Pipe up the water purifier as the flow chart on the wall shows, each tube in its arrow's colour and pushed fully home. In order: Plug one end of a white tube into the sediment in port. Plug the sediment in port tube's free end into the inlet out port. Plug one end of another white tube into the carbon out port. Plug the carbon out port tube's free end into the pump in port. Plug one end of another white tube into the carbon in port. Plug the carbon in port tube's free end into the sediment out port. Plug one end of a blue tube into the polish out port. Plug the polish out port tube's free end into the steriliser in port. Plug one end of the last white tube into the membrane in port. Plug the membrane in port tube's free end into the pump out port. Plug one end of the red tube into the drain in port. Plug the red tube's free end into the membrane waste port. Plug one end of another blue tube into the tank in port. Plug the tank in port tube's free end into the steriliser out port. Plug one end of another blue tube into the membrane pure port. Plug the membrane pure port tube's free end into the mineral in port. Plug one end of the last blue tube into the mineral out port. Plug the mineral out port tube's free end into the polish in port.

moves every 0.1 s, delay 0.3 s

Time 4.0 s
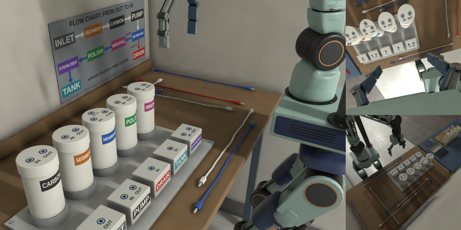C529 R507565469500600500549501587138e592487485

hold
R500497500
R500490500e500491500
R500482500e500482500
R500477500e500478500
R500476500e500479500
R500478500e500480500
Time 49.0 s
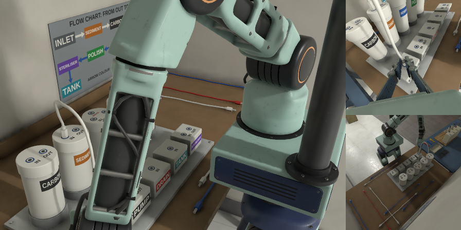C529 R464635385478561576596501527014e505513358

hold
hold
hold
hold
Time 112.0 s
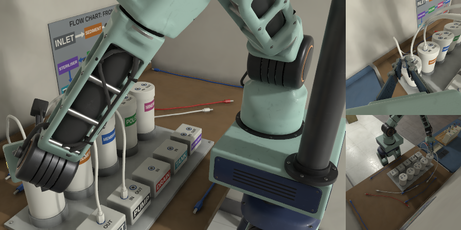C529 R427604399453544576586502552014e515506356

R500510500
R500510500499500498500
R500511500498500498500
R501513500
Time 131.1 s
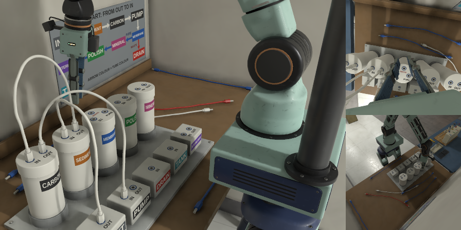C529 R436600461487599500510501600026e514483437

R477518502494530489500
R476519500492531490500
R475520499491530491500
R474522498490530492500
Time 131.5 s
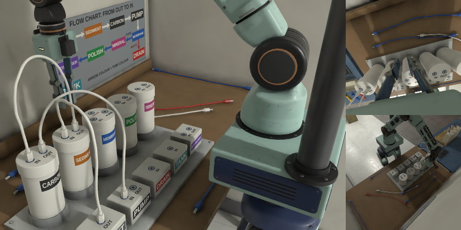C529 R427606463506600496551501586026e496496439

R474523496489530494500
R473525495488531496500
R472526493487530497500
R471528491486530498500
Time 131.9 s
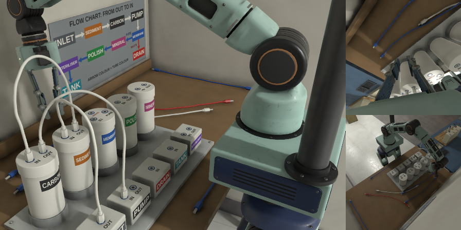C529 R417614463515596478584500555026e482518446

R471529489486530500500
R471530488486530501500
R471529488486529502500
R474527488487526504500
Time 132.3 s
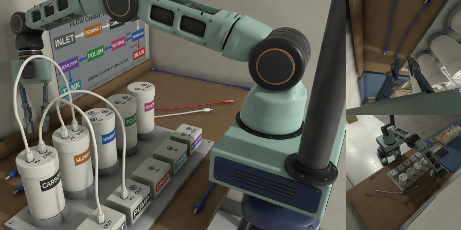C529 R407624460509590457598499519026e477540454

R479524489488521505500
R483518491490514505500
R488517494492508505500
R494518497495503503500
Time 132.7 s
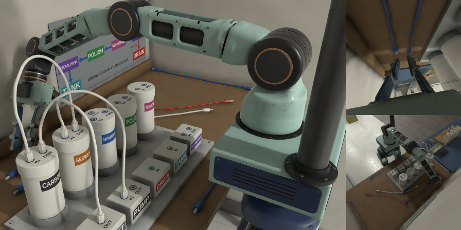C529 R393639454483577439596499472026e478551460

R498516500
R500510500
R500504500
hold
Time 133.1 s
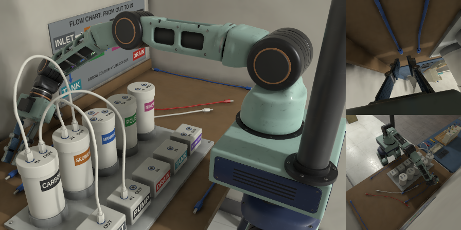C529 R388646451470568433591500459026e479560463

hold
hold
R499506502501499500496
R499511503
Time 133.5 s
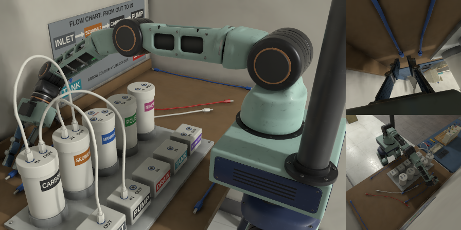C529 R388649451470568433591500459026e479563463

R500512501501499500500
R500509501
R500508500
R499507500
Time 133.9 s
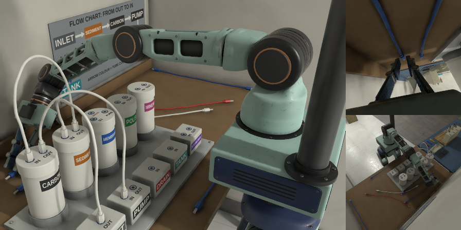C529 R388651452471568433592500460022e479567462

R500504500
hold
R500504500500500500490
R500504500500500500490
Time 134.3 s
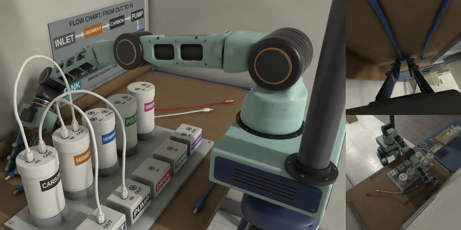C529 R388654452471569433592500461022e479571462

R499504500501500500479
hold
hold
hold
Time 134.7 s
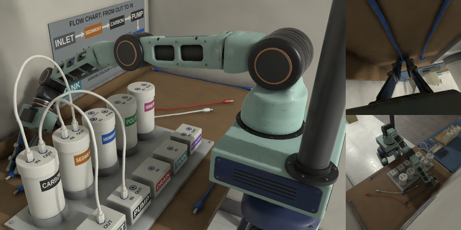C529 R388655452471568433592500461015e479572462

hold
hold
R499493500
R499482500502500499500
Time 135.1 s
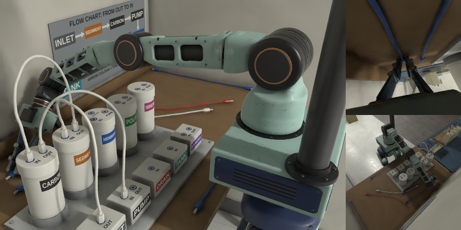C529 R388655452471568433592500461014e479572462

R500468501505500497500
R502462504510501495500
R506456508517502493500
R511454513522503490500
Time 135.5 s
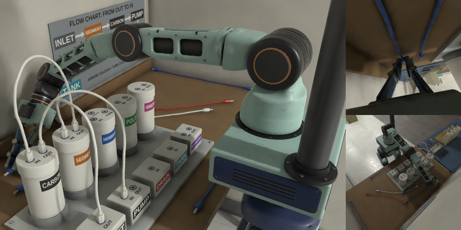C529 R388650452472570435592500461014e479566462

R517455518526503487500
R521461522527503485500
R526464524528504485500
R530467525528505485500
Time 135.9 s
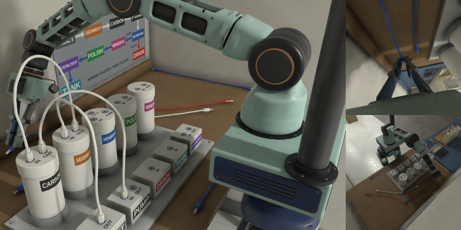C529 R391631456478587456590501457014e478536455

R534470524527505484500
R538472524526505484500
R542474523525505484500
R546473523524505484500
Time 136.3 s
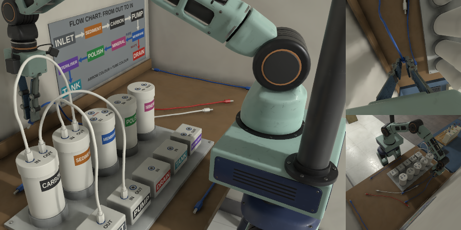C529 R403616467497600496587501451014e479517436

R550476520522506484500
R553478518521506485500
R555480514519506486500
R556482510516506487500
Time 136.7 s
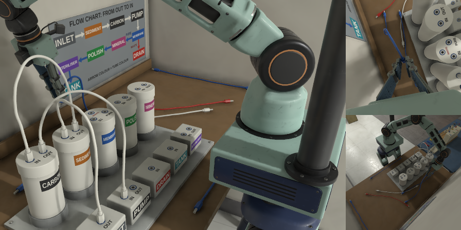C529 R422604476519594529583501444014e481509420

R555486506514506488500
R550490501510506490500
R543495497506507494500
R535500496502506498500
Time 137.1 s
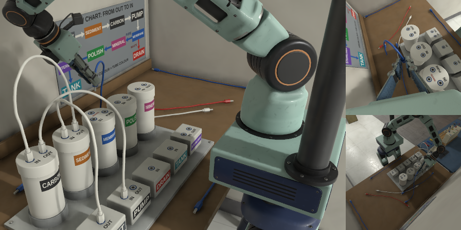C529 R446597481538579548578501437014e485504408

R520508497500504499500
R506514498
R500512499
R499506500
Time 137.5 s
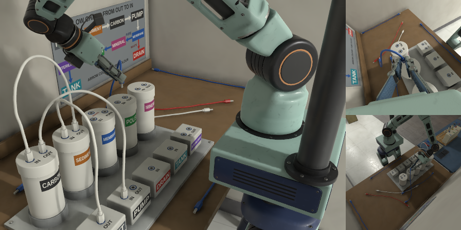C529 R463596480547573550572501431014e490500401

hold
hold
hold
hold
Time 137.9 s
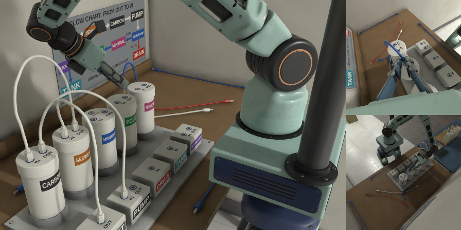C529 R463600480548572549571500430014e488502401

hold
hold
hold
hold
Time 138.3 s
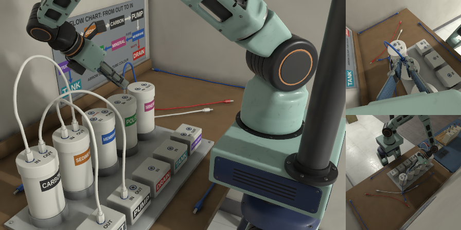C529 R463600480548572549572500430014e488502401

hold
hold
hold
hold
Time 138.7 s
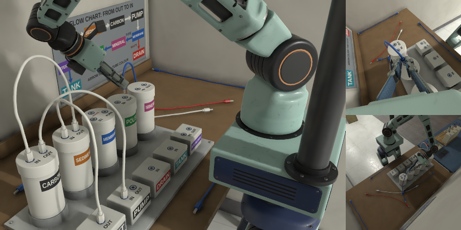C529 R463600480548572549572500430014e488502401

hold
R500501500
R501503500500500501500
R501505500
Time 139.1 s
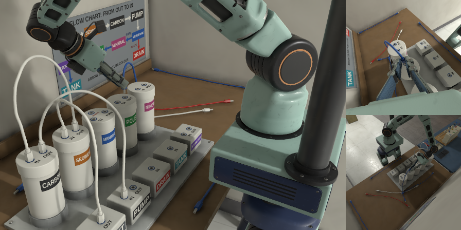C529 R463600480548572549572500430014e488502401

R501506500500500501500
R501506499
R501506499
R500505500
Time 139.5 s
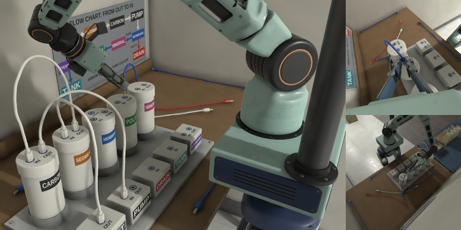C529 R463601480547573549572501430014e488502401

R499505500
R500506500
R500506500
R500507500
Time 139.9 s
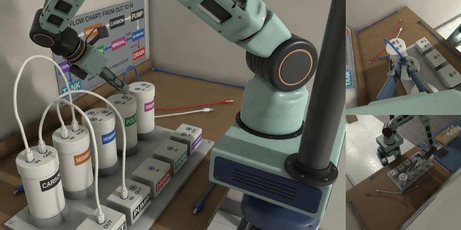C529 R464603480547573549572501430014e487503401

R500509500
R500510500499500501500
R500510500498500501500
R500512500
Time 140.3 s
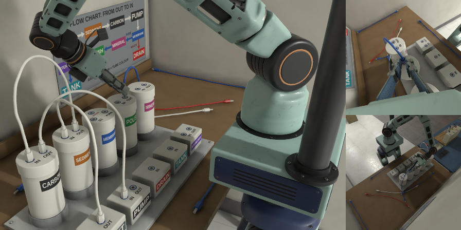C529 R464605480547573550572501430014e486504401

R500514500497500501500
R501515499
R501517499497500502500
R501519499496500502500
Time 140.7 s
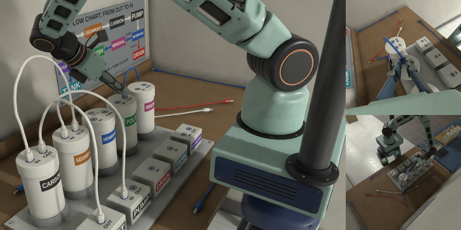C529 R463606480548572550571501430014e486505401

R501518499
R501520499
R498501501500500500500
hold
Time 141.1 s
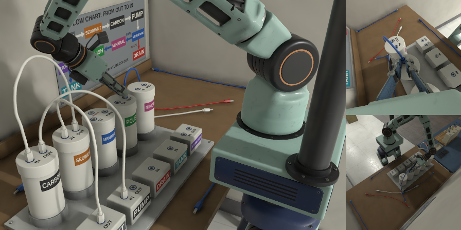C529 R464607480547573550572501430014e485505401

hold
R499501501
hold
hold
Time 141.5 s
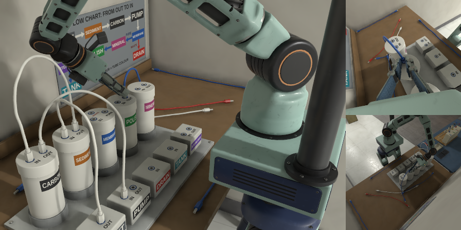C529 R463607480548572550571501430014e485506401

R500499501
R501498500
hold
hold
R500500500
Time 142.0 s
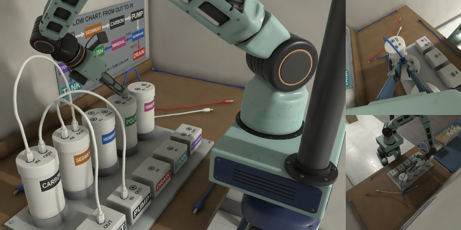C529 R463607480548573550571501430014e485505401

hold
hold
hold
R500500500500500500512
hold
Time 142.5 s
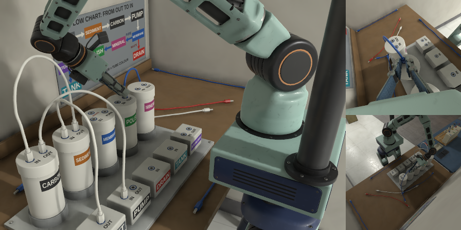C529 R463607480547573550572501430014e486505401

hold
hold
R499497498
R495488494
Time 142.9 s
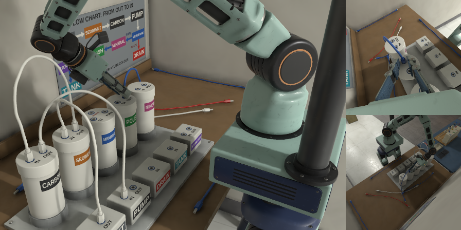C529 R464607480547573550572501430026e486505401

R490480494498499501500
R484479498494496504500
R481480505490491508500
R481482510488483509500
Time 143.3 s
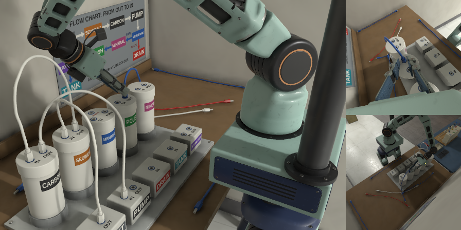C529 R462603478547573550572501430026e487504400

R484483513487477509500
R487486515487475507500
R489488518487475505500
R493490519488476504500
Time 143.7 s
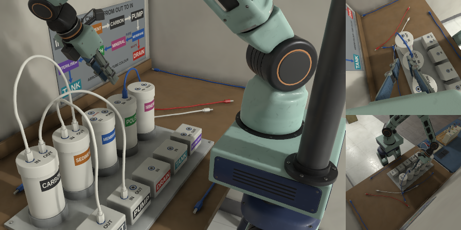C529 R455595480533583545581500442026e495494406

R495492520489477503500
R497494520490478501500
R498495522490478500500
R498495523491478500500
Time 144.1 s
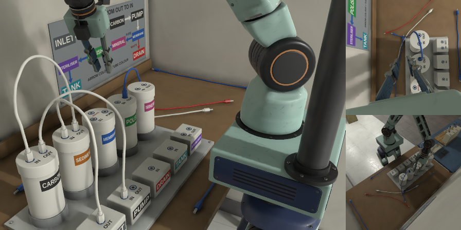C529 R450589489507593535598500479026e507484418

R500496525491478500500
R500497526491477499500
R501497529492476498500
R501497530492476497500
